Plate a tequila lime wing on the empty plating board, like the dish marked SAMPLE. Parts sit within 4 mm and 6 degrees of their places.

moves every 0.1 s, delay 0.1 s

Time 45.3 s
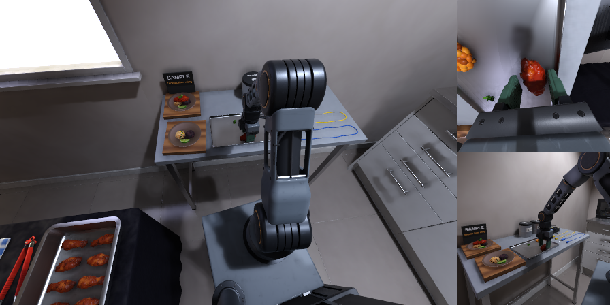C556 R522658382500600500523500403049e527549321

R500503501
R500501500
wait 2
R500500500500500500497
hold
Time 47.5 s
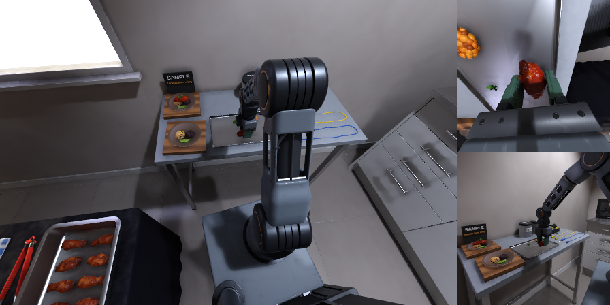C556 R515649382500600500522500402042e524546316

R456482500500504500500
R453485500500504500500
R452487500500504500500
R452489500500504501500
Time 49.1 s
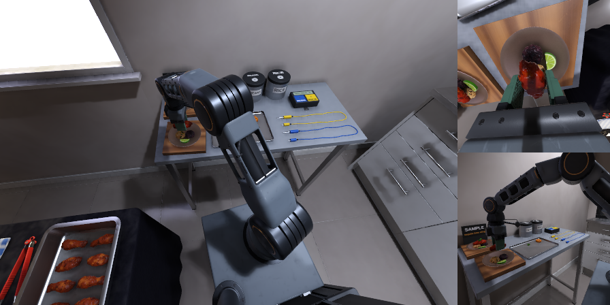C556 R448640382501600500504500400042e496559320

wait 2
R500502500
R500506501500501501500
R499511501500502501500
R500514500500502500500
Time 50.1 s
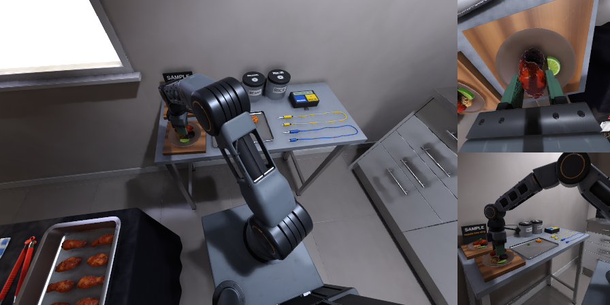C556 R448648382500600500501500400042e495562322

R500506500
R500503500
R500502500
hold
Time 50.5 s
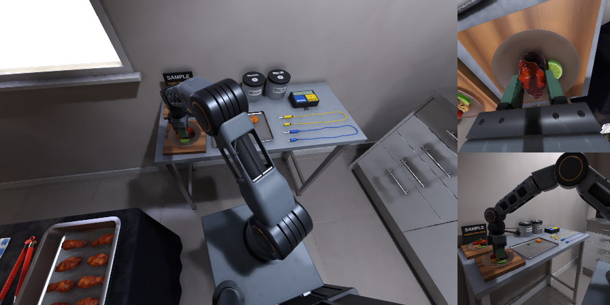C556 R448651382500600500501500400042e494562323

hold
R500500500500500500509
hold
hold
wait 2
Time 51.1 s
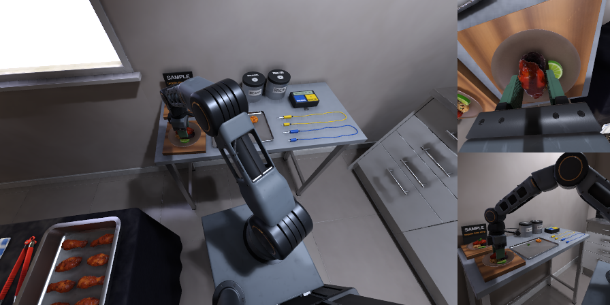C556 R448651382500600500501500400051e494562323

hold
hold
R500497500
R501493500
R504487501500501500500
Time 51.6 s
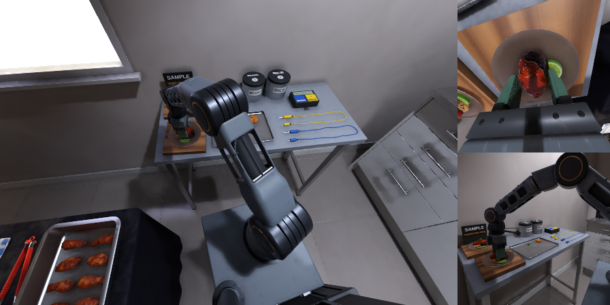C556 R448649382500600500501500400051e495562322

R508482503500502500500
R517480507500504500500
R527481511500507500500
R537485514500510500500
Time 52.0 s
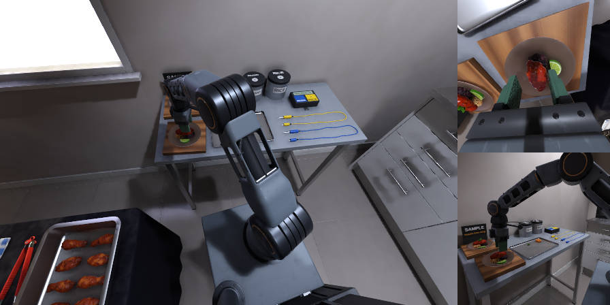C556 R456641385500600500495500400051e500558321

R543490517500512500500
R546496518500513500500
R547499519500513500500
R547502519500514500500
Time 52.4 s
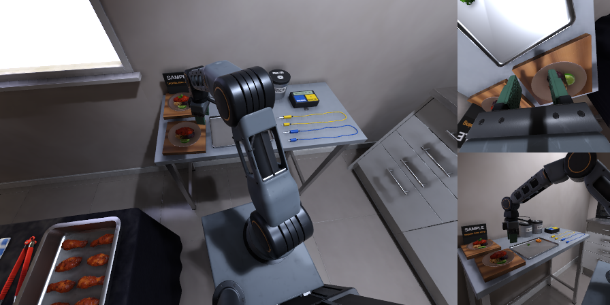C556 R476639393499600500476500403051e509555323

R547504519500514500500
R546507518500512499500
R544510518500511499500
R538514515500509500500
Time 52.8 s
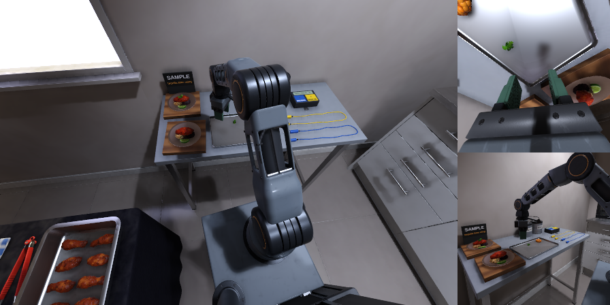C556 R496642401500600500457500410051e517556327

R531515512500506500500
R520513508
R511510504
R505505502
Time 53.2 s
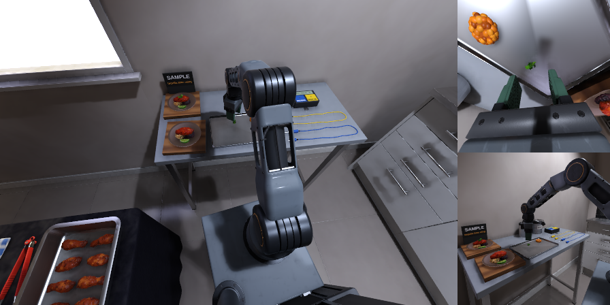C556 R506647405499600500452500412051e520559331

hold
R500500500500501500500
hold
hold
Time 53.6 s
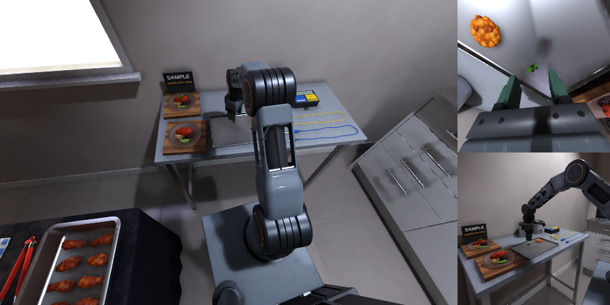C556 R506648405500600500452500412051e520560331

R500502500500500500486
R500506500
R500511500
R500514500
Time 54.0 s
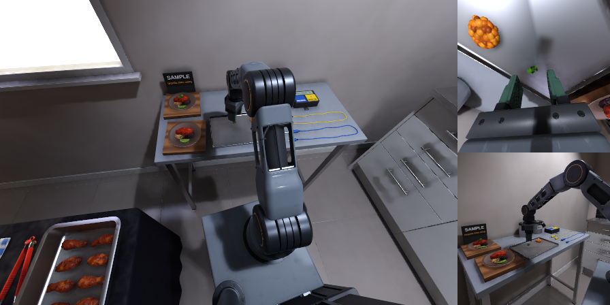C556 R506650405500600500452500412037e520561332

R500515500
R500515500500501499500
R500513500
R500510499500500500500
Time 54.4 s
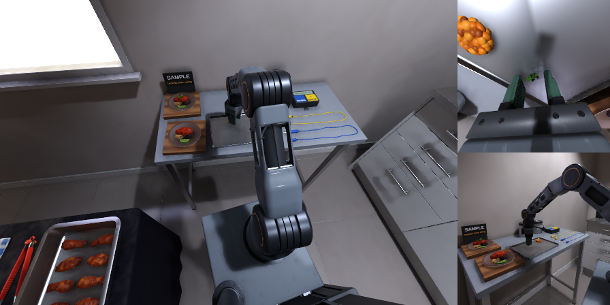C556 R506657405500600500451500413037e520563334

R500506499
R500503500
hold
hold
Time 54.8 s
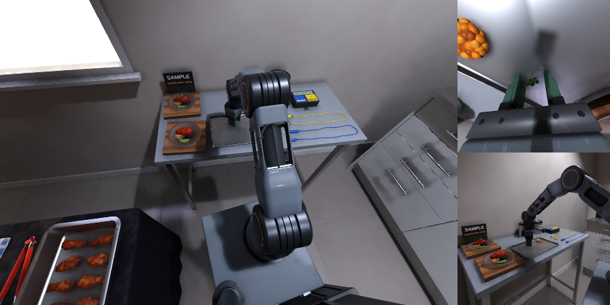C556 R506659405500600500451500413037e520564335

R500500500
hold
hold
R500500500500500500497
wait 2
R500500500500500500497
hold
